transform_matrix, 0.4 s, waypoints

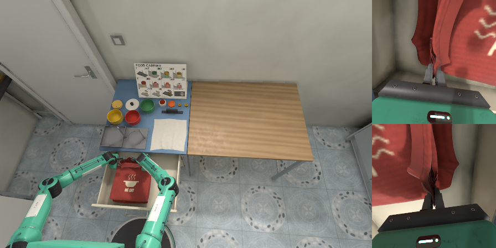R 640 -87 77, 4 0 -100, 100 1 4, 7. L 643 157 80, 4 0 -100, -100 -1 -4, 8. Base. Camera 241 -475 1625, 45 6 -89, 5 -100 -5
right matrix: -0.008 0.999 0.042 0.640 1.000 0.008 0.002 -0.087 0.002 0.042 -0.999 0.077; gripper: 0.007
left matrix: 0.006 -0.999 0.042 0.643 -1.000 -0.006 -0.002 0.157 0.002 -0.042 -0.999 0.080; gripper: 0.008
base: 0.000 0.000 0.000

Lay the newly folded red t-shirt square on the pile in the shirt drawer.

right matrix: -0.007 0.995 0.096 0.641 1.000 0.007 0.003 -0.087 0.003 0.096 -0.995 0.061; gripper: 0.006
left matrix: 0.006 -0.995 0.097 0.645 -1.000 -0.006 -0.003 0.157 0.003 -0.097 -0.995 0.063; gripper: 0.007
